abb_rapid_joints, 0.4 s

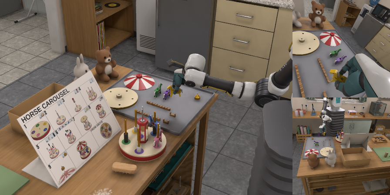R joints 13 23 88 -9 -77 77, 496 -461 934, 25 7 -97, 30 -95 0, 5, tips 15 33 124, 15 61 125, 7 45 62, -10 43 56, -22 41 51. Torso joints 455. Base. Camera 310 1054 1860, 17 -83 -54, -98 -20 0
MoveAbsJ [12.8,22.8,88.4,-9.1,-76.9,77.2], vmax, fine, tool0;
g_MoveTo 5.1;
Set_thumb [15.1,33.2,124.0];
Set_index [15.4,61.4,125.0];
Set_middle [6.7,45.1,62.4];
Set_ring [-10.2,42.6,55.9];
Set_little [-21.8,41.5,51.1];
Set_torso [454.8];
Set_base [0.0,0.0,0.0];

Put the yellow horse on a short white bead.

MoveAbsJ [22.1,10.2,85.4,-17.2,-78.5,67.0], vmax, fine, tool0;
g_MoveTo 0.0;
Set_thumb [16.1,43.8,121.0];
Set_index [17.2,51.4,122.0];
Set_middle [6.6,44.6,62.7];
Set_ring [-10.4,42.7,55.7];
Set_little [-21.2,40.8,51.2];
Set_base [0.0,-0.1,0.0];
